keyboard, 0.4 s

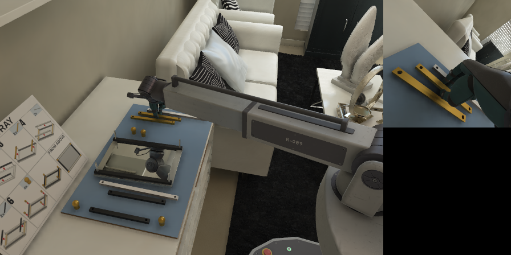R -131 816 1103, 3 100 -2, 19 2 98, 10, tips 15 35 121, 24 61 122, 6 59 123, -8 28 70, -17 30 60. Base. Camera 839, 1 63 78, 100 -2 0

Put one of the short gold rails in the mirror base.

> a1 r9 x10 ring 0 -1 -3 little 0 0 -1
